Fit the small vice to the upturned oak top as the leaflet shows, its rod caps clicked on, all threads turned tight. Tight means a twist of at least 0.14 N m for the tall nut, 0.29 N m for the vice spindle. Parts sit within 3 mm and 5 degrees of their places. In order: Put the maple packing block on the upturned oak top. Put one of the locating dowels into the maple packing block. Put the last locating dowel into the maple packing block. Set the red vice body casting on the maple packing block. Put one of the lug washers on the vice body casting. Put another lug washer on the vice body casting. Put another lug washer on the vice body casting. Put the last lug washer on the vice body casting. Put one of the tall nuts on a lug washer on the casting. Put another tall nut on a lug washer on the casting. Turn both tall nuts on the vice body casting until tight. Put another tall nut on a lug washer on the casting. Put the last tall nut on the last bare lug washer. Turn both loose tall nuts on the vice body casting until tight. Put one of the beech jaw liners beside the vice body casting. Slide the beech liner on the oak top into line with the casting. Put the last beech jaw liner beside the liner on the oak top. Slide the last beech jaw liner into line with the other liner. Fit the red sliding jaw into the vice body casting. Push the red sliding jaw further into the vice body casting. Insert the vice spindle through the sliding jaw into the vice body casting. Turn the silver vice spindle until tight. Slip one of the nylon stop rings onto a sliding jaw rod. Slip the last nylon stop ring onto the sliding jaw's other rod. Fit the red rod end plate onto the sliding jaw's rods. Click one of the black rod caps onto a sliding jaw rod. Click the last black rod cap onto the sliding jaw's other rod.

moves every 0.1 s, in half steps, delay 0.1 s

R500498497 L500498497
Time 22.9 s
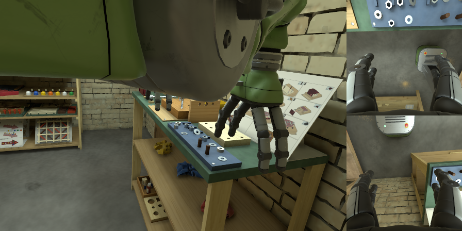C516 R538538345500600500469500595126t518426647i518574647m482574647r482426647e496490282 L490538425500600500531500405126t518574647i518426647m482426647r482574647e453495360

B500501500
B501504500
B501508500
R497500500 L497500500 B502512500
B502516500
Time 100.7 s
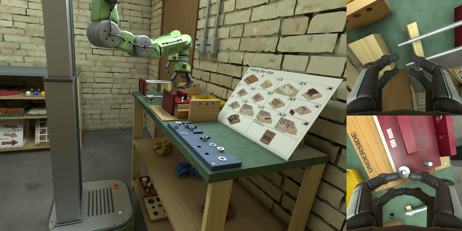C516 R515546542499599484400498493017t518484631i518516631m482506630r482495630e460494500 L505535635500600499400500501024t518520647i518480647m482480647r482520646e442491594

hold
hold
R500498500
hold
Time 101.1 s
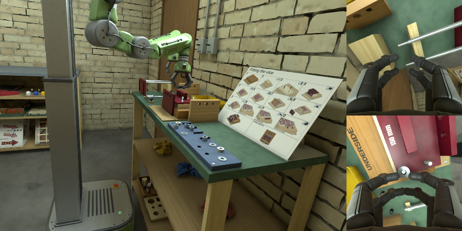C516 R515546542499599488400498492017t518484631i518516631m482506630r482495630e459495498 L505535635500600500400500501024t518520647i518480647m482480647r482520646e442491594

hold
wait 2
R497500498
hold
hold
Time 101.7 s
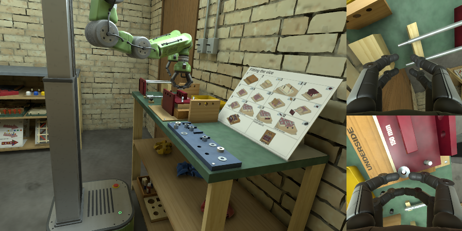C516 R515546542499599488400498492017t518484631i518516631m482506630r482495630e459495498 L505535635500600500400500501024t518520647i518480647m482480647r482520646e442491594

hold
R498498496511502498500
R498494496520502497500
R498494496522500497500
R498494496520500497500
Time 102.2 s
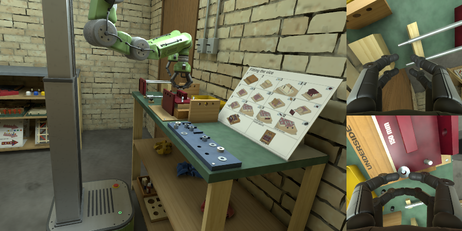C516 R515545543500600495400499493017t518484631i518516631m482506630r482495630e458497496 L505535635500600499400500501024t518520647i518480647m482480647r482520646e442491594

R498496499514500498500
R498498499
hold
hold
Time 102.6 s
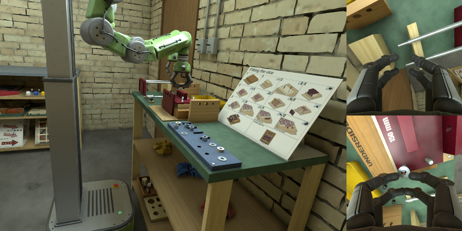C516 R515545543501600505400502493017t518484631i518516631m482506630r482495630e455500492 L505535635500600500400500501024t518520647i518480647m482480647r482520646e442491594

hold
hold
R500502497493500500500i499489495
R500506500487498498500
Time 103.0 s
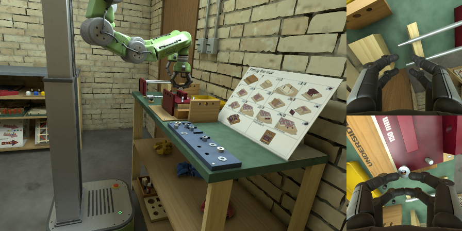C516 R515545543501600504400502493017t518484631i518516631m482506630r482495630e455500492 L505535635500600500400500501024t518520647i518480647m482480647r482520646e442491594

R499506502485498496500
R499506502488498496500
R498502499492500497500
hold
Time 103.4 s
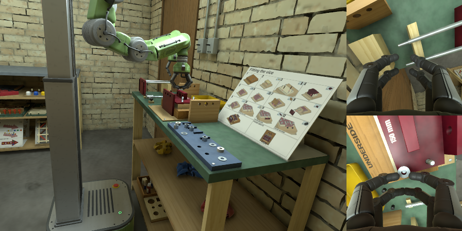C516 R515547543504600494400503492017t518484631i518517631m482506630r482495630e457499495 L505535635500600500400500501024t518520647i518480647m482480647r482520646e442491594

hold
hold
hold
R500500497499500502500
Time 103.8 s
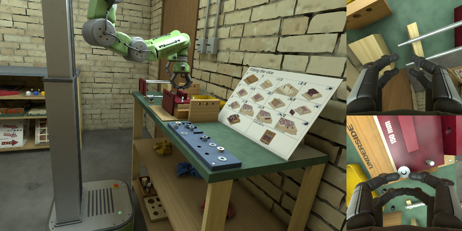C516 R515546543504600494400503492017t518484631i518517631m482506630r482495630e456499495 L505535635500600500400500501024t518520647i518480647m482480647r482520646e442491594

R500500497499500504500
R498506499
R498512499
R498518499
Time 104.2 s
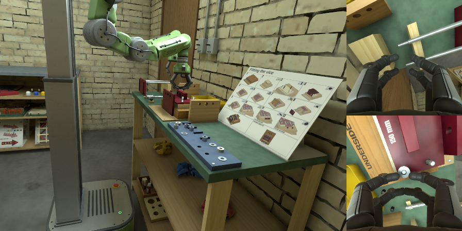C516 R515548543502600493400501492017t518484631i518517632m482506630r482495630e457498496 L505535635500600500400500501024t518520647i518480647m482480647r482520646e442491594

R498520496
R500520497
R500520497
R498512499
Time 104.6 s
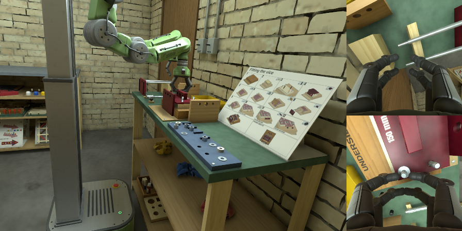C516 R515552543502600493400501492017t518484631i518517632m482506630r482495630e457501496 L505535635500600500400500501024t518520647i518480647m482480647r482520646e442491594

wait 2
Rt500506497i499491496m500493496r500507496
Rt500502499i500497499m500498499r500503499
Rt500499500i500501500m500501500r500499500
Rt500498500
Rt500497500i500503500m500502500r500498500
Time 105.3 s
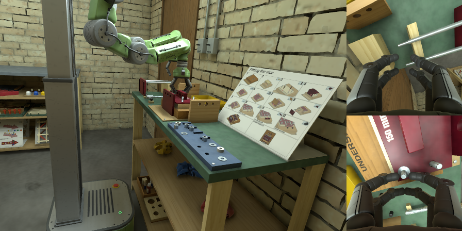C516 R515553543502600493400501492017t518484631i518517631m482507631r482494631e457501496 L505535635500600500400500501024t518520647i518480647m482480647r482520646e442491594

R500496497t500497500i500504500m500502500r500498500
R500478497t500495500i500506500m500507500r500493500
R499460494t500492500i500509500m500515500r500484500
R505452484502496501500t500495500i500506500
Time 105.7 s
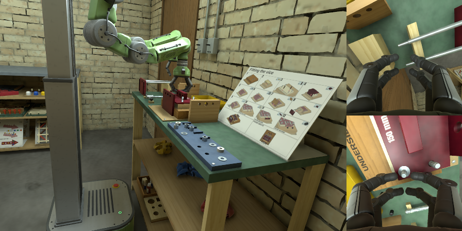C516 R515550543502600494400501492026t518479631i518521631m482511631r482490631e457501496 L505535635500600500400500501024t518520647i518480647m482480647r482520646e442491594

R512452464502494504500t500498499i500502499
R522462434502488507500t500501499i500498499
R530472410504482508500
R535484396506480509500
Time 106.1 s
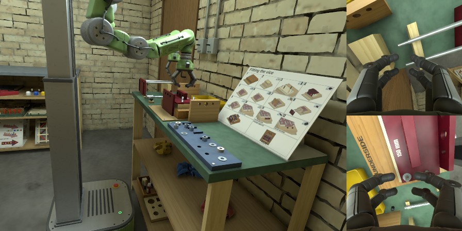C516 R519541530499600496401498483032t518476630i518524631m482523631r482477631e457495490 L505535635500600499400500501024t518520647i518480647m482480647r482520646e442491594

R537494390506480509500
R535502389506480509500
R530506390507482510500
R525508386508484506500
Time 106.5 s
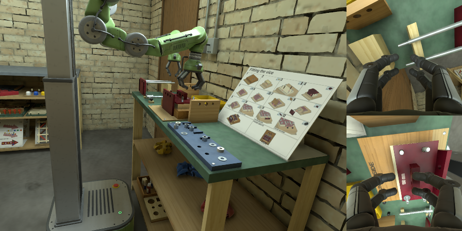C516 R526541510493600501405493471032t518476630i518524631m482523631r482477631e459493485 L505535635500600500400500501024t518520647i518480647m482480647r482520646e442491594

R519508387508486503500
R510508386506486499500e501508468
R503506385506488499500e498514469 Le503500502
R493508385507488498500
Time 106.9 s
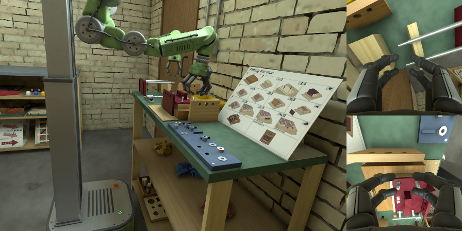C516 R529543487490599506408493460032t518476630i518523631m482523631r482477631e459492477 L505536635500600500400500501024t518520647i518480647m482480647r482520646e442491594

R484510388507486498500
R471518391504486498500
R465524397504486498500
R460532400504488498500
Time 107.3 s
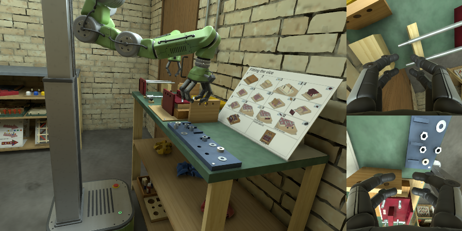C516 R525546463491599511413497452032t518476630i518523631m482523631r482477631e456493471 L505535635500600500400500501024t518520647i518480647m482480647r482520646e442491594

R458538402503488500500
R461544409502490501500
R467546418502490501500
R473546435502494501500
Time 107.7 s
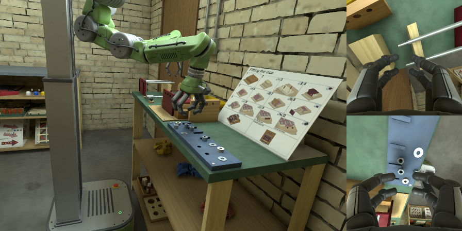C516 R517554444490599514417499445032t518476630i518523631m482523631r482477631e453495467 L505535635500600500400500501024t518520647i518480647m482480647r482520646e442491594

R480542453502496501500
R486536472
R492528487498498499500
R495516496
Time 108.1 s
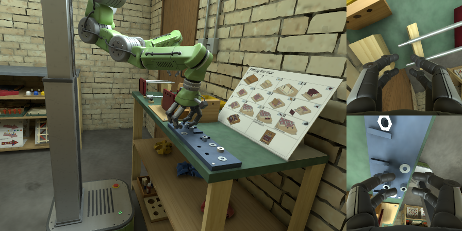C516 R513563435489598515418500442032t518476630i518523631m482523631r482477631e453498463 L505535635500600500400500501024t518520647i518480647m482480647r482520646e442491594

hold
hold
hold
hold
hold
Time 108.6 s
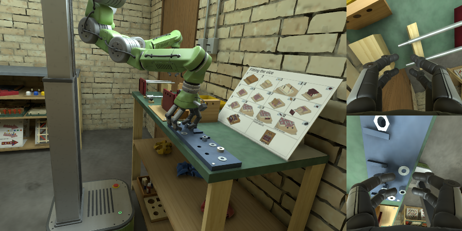C516 R513564434489598514419500442032t518476630i518523631m482523631r482477631e453499463 L505535635500600500400500501024t518520647i518480647m482480647r482520646e442491594

R499498502
hold
R499498502
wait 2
R497508500
R497518500
R497520500
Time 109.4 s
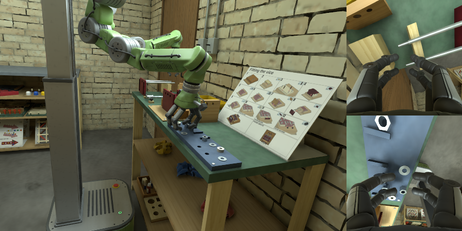C516 R513565435489598514419500442032t518476630i518523631m482523631r482477631e453499464 L505535635500600500400500501024t518520647i518480647m482480647r482520646e442491594

R498514499
R498506499
hold
R497500500
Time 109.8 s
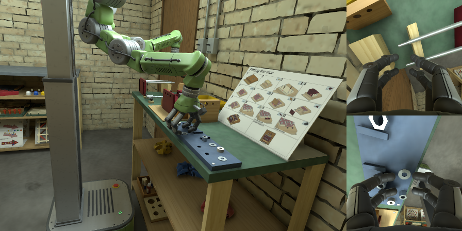C516 R513568435489598514419500442031t518476630i518523630m482523631r482477631e453501464 L505535635500600500400500501024t518520647i518480647m482480647r482520646e442491594

R497500500501500498500
hold
hold
Rt500504501i500498501m500497500r500503500
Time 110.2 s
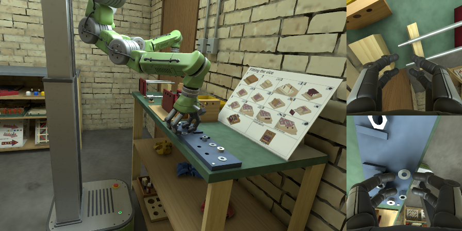C516 R513568435490598514419500442031t518476630i518523630m482523631r482477631e452501464 L505535635500600500400500501024t518520647i518480647m482480647r482520646e442491594

Rt500506501i500495501m500495500r500505500
Rt500506500i500495500m500495500r500505500
Ri500495500m500495500r500505500
Rt500502500i500495500m500495500r500505500
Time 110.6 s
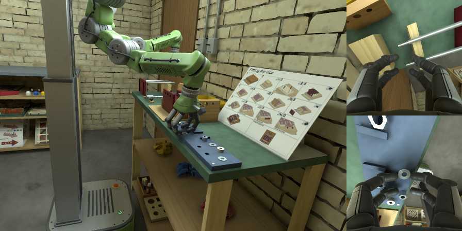C516 R513568435490598514419500442021t518482631i518519631m482519631r482481631e452501464 L505535635500600500400500501024t518520647i518480647m482480647r482520646e442491594

Rt500502500i500495500m500495500r500505500
Rt500502500i500495500m500495500r500505500
Rt500498500i500501500m500495500r500505500
Ri500500499m500495500r500505500
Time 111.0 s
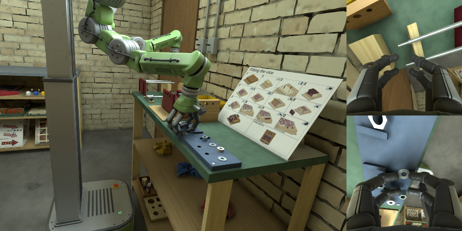C516 R513568435490598514419500442017t518483631i518516631m482514631r482486631e452501464 L505535635500600500400500501024t518520647i518480647m482480647r482520646e442491594

Rm500495500r500505500
Rm500495500r500506500
Rm500495500r500506500
Rt500502500i500499500m500498499r500502499
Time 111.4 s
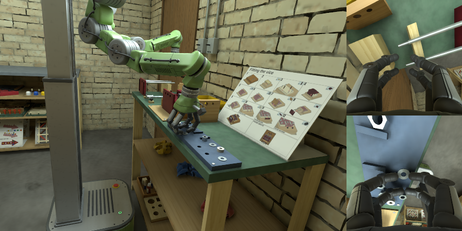C516 R513568435490598515419500442019t518482630i518516630m482508631r482492631e452501464 L505535635500600500400500501024t518520647i518480647m482480647r482520646e442491594

Rt500505499i500495498m500496497r500504497
Rt500508498i500491497m500493495r500507495
Rt500507497i500490496m500492495r500508495
Rt500507497
hold
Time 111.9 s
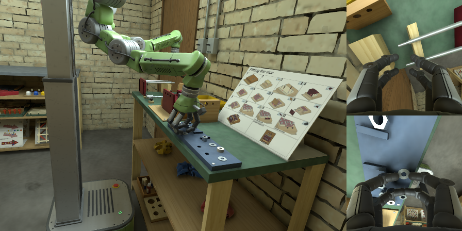C516 R513568435490598514419500442017t518483631i518516631m482506630r482494630e452501464 L505535635500600500400500501024t518520647i518480647m482480647r482520646e442491594

hold
R497484500
R499464504500502500500
R509444522500504500500
R518436543500508500500
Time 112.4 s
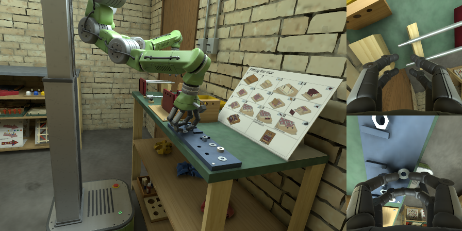C516 R513564435490598514418500442017t518483631i518516631m482506630r482494630e452499464 L505535635500600500400500501024t518520647i518480647m482480647r482520646e442491594

R528436566500510500500
R535442583500512500500
R541448593500514500500
R542456594500514500500
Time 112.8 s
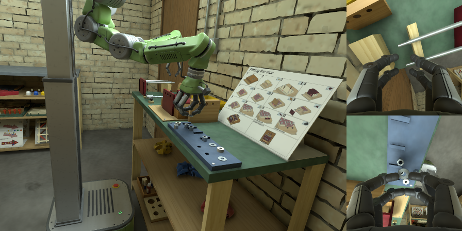C516 R519552448492599514415500448017t518483631i518516631m482506630r482494630e453495467 L505535635500600500400500501024t518520647i518480647m482480647r482520646e442491594

R542460594502514501500
R542464598502514501500
R532472601500514503500
R520480607500514503500
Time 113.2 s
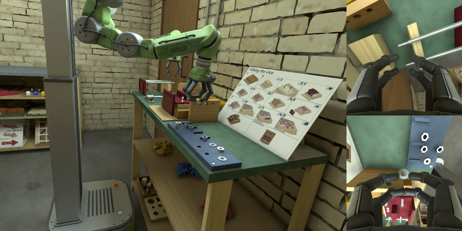C516 R529543468492599514410499457017t518483631i518516631m482506630r482494630e458494471 L505535635500600500400500501024t518520647i518480647m482480647r482520646e442491594

R505488611499512504500
R492494611499512504500
R480498610498512506500
R470498607498514506500
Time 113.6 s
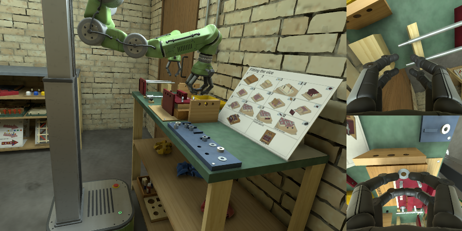C516 R531541492490599513406495466017t518483631i518516631m482506630r482494630e462494477 L505535635500600500400500501024t518520647i518480647m482480647r482520646e442491594

R458494603499514502500
R446492597500516497500
R433490590502518494500
R426492582503518492500e452524507 Le502498501
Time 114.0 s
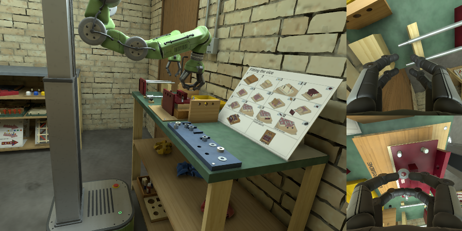C516 R523540514490599512403493476017t518483631i518516631m482506630r482494630e458497483 L505535635500600500400500501024t518520647i518480647m482480647r482520646e442491594

R424498575505516494500
R429504569504516495500
R442512554504514498500
R455520541504510498500
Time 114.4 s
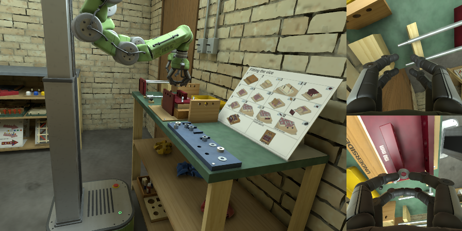C516 R508539531497599514401499488017t518483631i518516631m482506630r482494630e448503483 L504535635500600500400500501024t518520647i518480647m482480647r482520646e442491594

R470524523504506498500
R484524511
R493516502
hold
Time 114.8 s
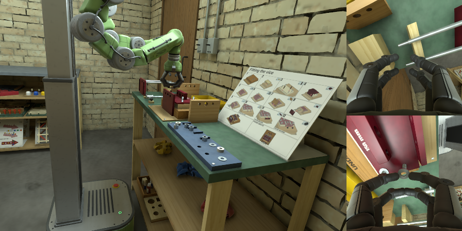C516 R502544537500599516400501494017t518483631i518516631m482506630r482494630e444508483 L505535635500600500400500501024t518520647i518480647m482480647r482520646e442491594

hold
hold
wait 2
R498500496
hold
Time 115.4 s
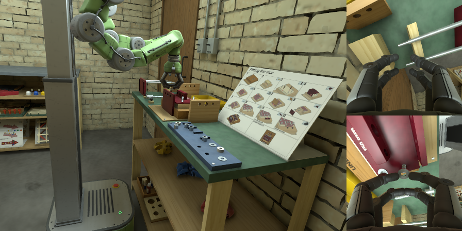C516 R502545537499599516400500494017t518483631i518516631m482506630r482494630e444509483 L505535635500600500400500501024t518520647i518480647m482480647r482520646e442491594

hold
hold
R498502496502500501500
R498504496504500501500
R498504496
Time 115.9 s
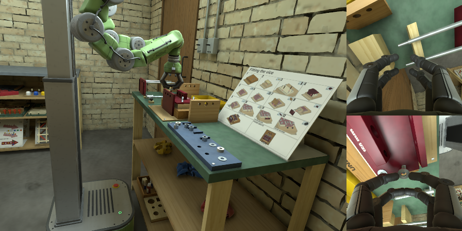C516 R501545537499598518400500494017t518483631i518516631m482506630r482494630e444509482 L505535635500600500400500501024t518520647i518480647m482480647r482520646e442491594

hold
hold
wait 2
R498498499502500501500
R497500500
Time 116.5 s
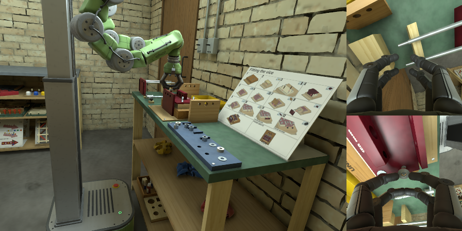C516 R501546537499598518400500494017t518483631i518516631m482506630r482494630e443510482 L505535635500600500400500501024t518520647i518480647m482480647r482520646e442491594

hold
hold
R498504499
R498510499
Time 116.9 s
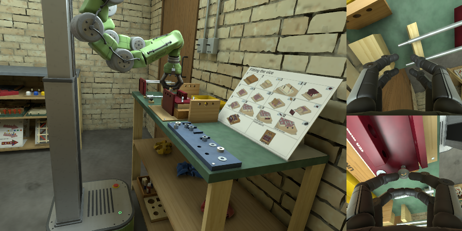C516 R501546537498598519400500494017t518483631i518516631m482506630r482494630e444510482 L505535635500600500400500501024t518520647i518480647m482480647r482520646e442491594

R498518499
R498522499
R498520499
R498518499
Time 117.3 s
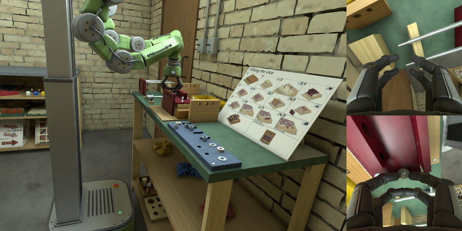C516 R501550537498598519400499493017t518483631i518516631m482506630r482494630e443511482 L505535635500600500400500501024t518520647i518480647m482480647r482520646e442491594

R498510499
hold
hold
Rt500506497i500492496m500494497r500505497
Rt500502499i500497499m500498499r500502499
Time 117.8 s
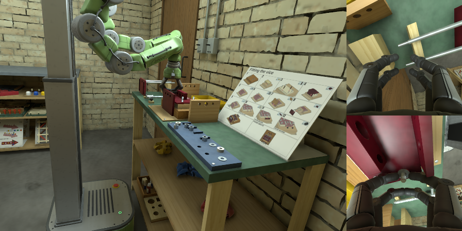C516 R501552537498598519400500494017t518483631i518516631m482506630r482494630e443512481 L505535635500600500400500501024t518520647i518480647m482480647r482520646e442491594

Rt500499500i500501500m500501500r500499500
Rt500498500
Rt500497500i500503500m500502500r500498500
R498498499t500497500i500503500m500502500r500498500
